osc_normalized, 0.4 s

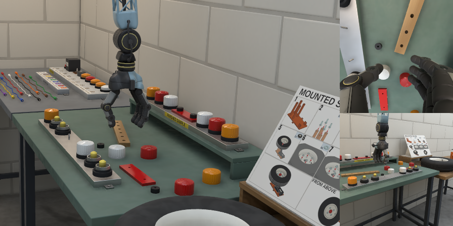R 632 -11 955, 1 0 -100, 97 -26 1, 70, tips 0 -47 176, 30 45 178, 0 46 178, -30 45 178. Camera -478 -1518 1448, 64 73 -24, 76 -65 5

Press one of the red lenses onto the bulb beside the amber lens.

[0.094, -0.482, -0.016, 0.002, 0.003, 0.002, 0.09, 0.000, 0.000, 0.000, 0.000, 0.000, 0.000, 0.000, 0.000, 0.000, 0.000, 0.000, 0.000]
